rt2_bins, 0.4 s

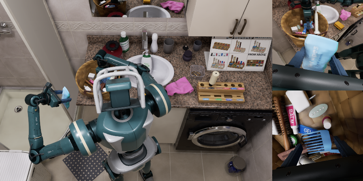R 547 -97 933, -13 8 -99, 50 -86 -13, 86. L 397 200 1131, 14 -77 -62, -98 -18 0, 61. Base. Camera -460 182 2327, 48 -25 -84, -49 -87 -2

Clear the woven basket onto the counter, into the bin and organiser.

0 127 128 123 128 128 128 55 128 128 128 128 128 128 118 128 128 128
